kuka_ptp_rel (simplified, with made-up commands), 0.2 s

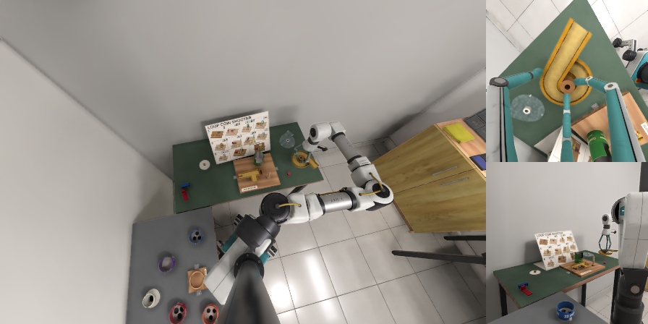R joints 92 135 -96 100 -92 83 70, 93 -677 93, 0 0 -100, 25 97 0, 57, tips 0 -63 200, 17 12 200, -18 10 201. Torso joints 344. Base. Head -48 64. Camera 49 -58 1047, 29 -32 -90, -74 -67 0

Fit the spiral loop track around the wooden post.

PTP_REL {A1 -1.01, A2 0.06, A3 0.54, A4 2.36, A5 0.01, A6 -0.16, A7 -6.24}
GRIP(41.7)
